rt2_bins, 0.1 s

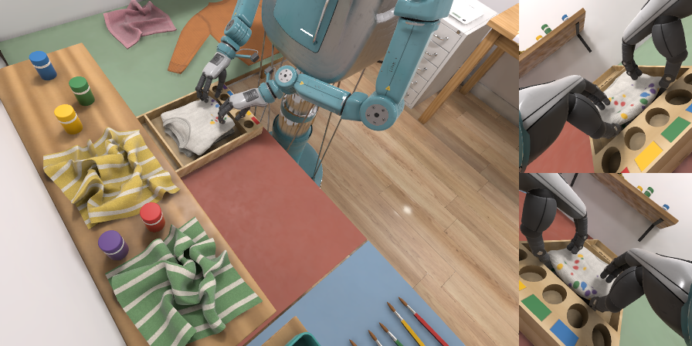R 340 -110 75, 31 20 -93, 92 20 35, 43, tips 15 16 124, 21 73 126, 4 74 125. L 336 -2 73, 31 -20 -93, -93 17 -34, 42, tips 15 -16 124, 21 -74 125, 4 -74 125. Base. Camera 739 548 866, -39 -35 -85, -80 59 11

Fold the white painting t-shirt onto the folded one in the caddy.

0 128 127 133 127 133 128 150 128 130 128 128 128 128 128 128 128 128 129 134 129 134 128 147 128 126 128 128 128 128 128 128 128 128 128 128
